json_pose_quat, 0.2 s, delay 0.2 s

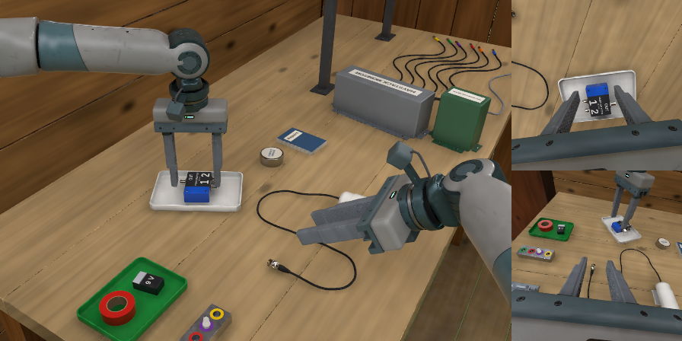R 658 -262 120, 4 82 -57, 100 -4 1, 40. L 748 21 57, 0 0 -100, -46 89 0, 72. Camera 72 -470 653, 73 38 -57, 47 -88 1
{"right": {"position": [0.658, -0.262, 0.120], "rotation": [0.319, -0.639, -0.615, -0.335], "gripper": 0.040}, "left": {"position": [0.748, 0.021, 0.057], "rotation": [0.002, -0.239, 0.971, 0.000], "gripper": 0.072}}

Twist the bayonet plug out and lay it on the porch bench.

{"right": {"rotation": [0.318, -0.639, -0.615, -0.335]}, "left": {"position": [0.748, 0.022, 0.127], "rotation": [0.001, -0.239, 0.971, 0.001]}}
